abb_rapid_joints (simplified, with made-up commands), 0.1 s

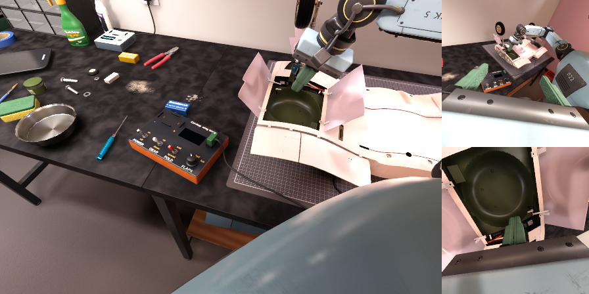R joints 40 94 -43 114 -89 68 -106, 384 -457 994, 30 11 -95, 74 60 30, 0. L joints 78 45 -45 90 -42 79 -43, 440 130 1273, -15 -94 -30, -99 14 6, 110. Torso joints 296. Camera 86 -41 1323, 54 -34 -77, -53 -85 0
T_ROB_R: MoveAbsJ [39.9,93.8,-42.7,114.2,-88.8,67.9,-106.1], v10, fine, tool0;
T_ROB_R: g_MoveTo 0.0;
T_ROB_L: MoveAbsJ [78.1,45.1,-44.9,89.9,-42.2,79.0,-42.6], v10, fine, tool0;
T_ROB_L: g_MoveTo 110.0;
Set_torso [296.4];

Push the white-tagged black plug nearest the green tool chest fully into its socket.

T_ROB_R: MoveAbsJ [39.9,93.5,-42.3,114.9,-90.2,68.7,-102.6], v30, fine, tool0;
T_ROB_R: g_MoveTo 28.0;
